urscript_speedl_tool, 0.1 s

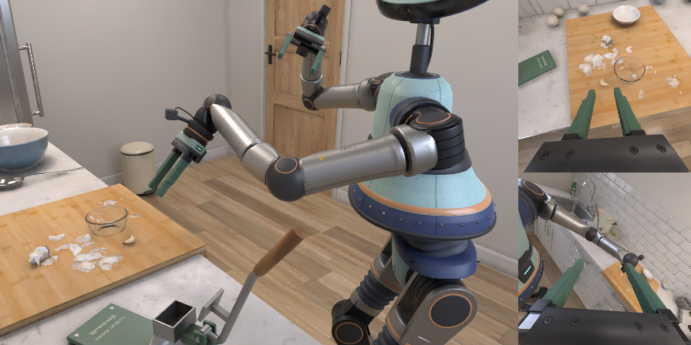R 99 163 1161, -29 36 -89, -91 -40 14, 80. L -231 415 932, -59 73 -36, -54 -3 84, 35. Camera 1463, 0 38 93, 100 0 0

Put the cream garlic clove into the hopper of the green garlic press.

speedl(in_tool([0.000, 0.000, 0.000, 0.00, 0.00, 0.00]), a=5) # right
rq_move(0) # right
speedl(in_tool([-0.016, 0.009, 0.098, 0.34, -0.11, -0.25]), a=5) # left
rq_move(142) # left
